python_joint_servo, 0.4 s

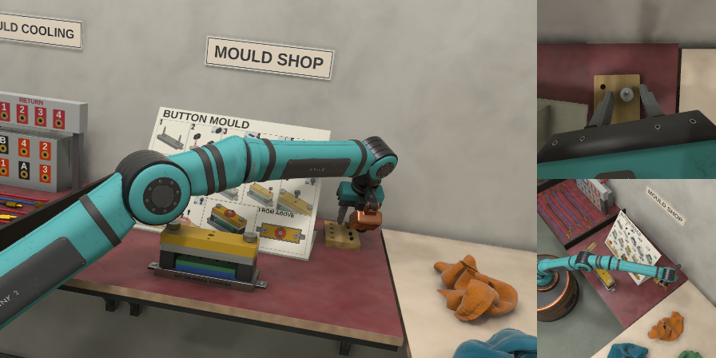R joints 31 49 40 27 79 112, 1035 -467 42, 40 27 -88, 56 -83 0, 44. Base. Camera -195 -816 444, 87 43 -24, 47 -88 11
arm.servo_j([0.537, 0.857, 0.703, 0.464, 1.372, 1.959])
arm.gripper.move(0.044)
base.move(0.000, 0.000, 0.000)

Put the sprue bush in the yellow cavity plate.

arm.servo_j([0.538, 0.859, 0.700, 0.464, 1.375, 1.960])
arm.gripper.move(0.000)
